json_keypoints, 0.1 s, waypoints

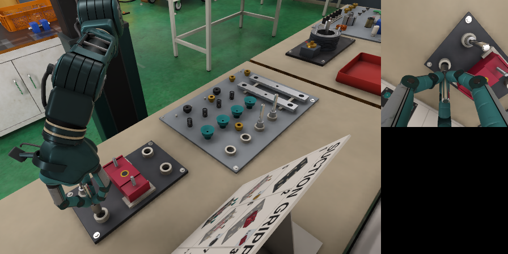R 465 -318 938, 0 0 -100, -22 98 0, 4, tips 0 -10 151, 10 6 152, -8 5 152. Base. Camera 818 -337 1350, -59 48 -66, 67 74 -6
{"arm": {"points": [464.7, -318.2, 1058.2, 467.4, -330.3, 938.3, 462.2, -306.7, 938.2], "thumb": [0.0, -10.1, 151.5], "index": [9.7, 5.6, 152.0], "middle": [-8.5, 4.9, 152.3]}, "base": [0.0, 0.0, 0.000]}

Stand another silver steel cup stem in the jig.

{"arm": {"points": [465.9, -316.8, 1047.9, 468.3, -327.0, 927.9, 464.0, -307.4, 927.8], "thumb": [0.0, 1.1, 145.2], "index": [-5.2, -2.7, 142.4], "middle": [7.7, -4.6, 141.8]}, "base": [-0.2, 0.0, 0.001]}
